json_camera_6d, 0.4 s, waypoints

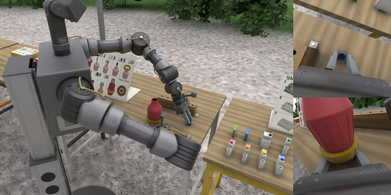R 45 149 1289, -16 -16 97, 99 -9 15, 69. L 235 124 1301, 45 84 29, -40 49 -78, 29. Base. Camera 1684, 0 -85 -53
{"right": {"position": [0.045, 0.149, 1.289], "rotation": [-0.067, -0.982, -0.177, 0.985, -0.093, 0.145], "gripper": 0.069}, "left": {"position": [0.235, 0.124, 1.301], "rotation": [0.797, -0.232, -0.558, -0.402, 0.485, -0.777], "gripper": 0.029}, "base": [0.000, 0.000, 0.000]}

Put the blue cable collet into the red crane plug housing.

{"right": {"position": [0.045, 0.148, 1.288], "rotation": [-0.066, -0.982, -0.179, 0.985, -0.093, 0.145], "gripper": 0.062}, "left": {"position": [0.162, 0.022, 1.232], "rotation": [0.785, -0.217, -0.580, -0.429, 0.484, -0.762], "gripper": 0.025}, "base": [0.000, 0.000, 0.000]}
